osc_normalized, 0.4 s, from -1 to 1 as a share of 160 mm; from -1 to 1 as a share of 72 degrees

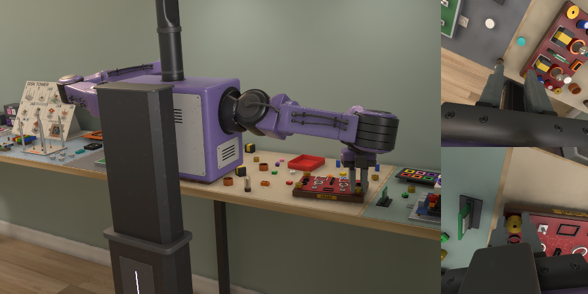R 393 -408 48, 1 0 -100, -47 88 0, 22. L 385 289 182, 0 0 -100, 32 -95 0, 32. Base. Camera -993 -823 600, 80 53 -28, 53 -84 -5

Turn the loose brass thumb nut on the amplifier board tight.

[0.004, -0.002, 0.000, 0.007, -0.002, -0.637, 1.00, 0.000, 0.000, 0.000, 0.000, 0.000, 0.000, 0.32, 0.000, 0.000, 0.000]
